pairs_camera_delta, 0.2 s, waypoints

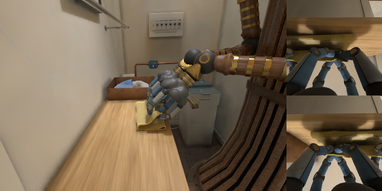R 38 20 735, -68 68 28, -53 -19 -83, 9, tips 0 -16 178, 14 -1 176, -1 12 175, -11 1 174. L 36 72 601, -68 68 28, 51 71 -49, 8, tips 0 16 176, 14 3 175, 0 -12 174, -11 -1 173. Base. Camera 1202, -3 -93 -36

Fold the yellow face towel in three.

R: position x=+10 y=+4 z=+2 rotation rx=+0.0 ry=-1.5 rz=+3.7 grip=-9 thumb thumb_x=+0 thumb_y=+11 thumb_z=-6 index index_x=-12 index_y=+2 index_z=-7 middle middle_x=+1 middle_y=-10 middle_z=-6 ring ring_x=+9 ring_y=-1 ring_z=-5 | L: position x=+10 y=+4 z=+1 rotation rx=+0.2 ry=-1.4 rz=+3.8 grip=-8 thumb thumb_x=+0 thumb_y=-6 thumb_z=-4 index index_x=-9 index_y=-3 index_z=-6 middle middle_x=+0 middle_y=+7 middle_z=-5 ring ring_x=+6 ring_y=+2 ring_z=-4 | base forward=+0 left=+0 turn_left=+0.0
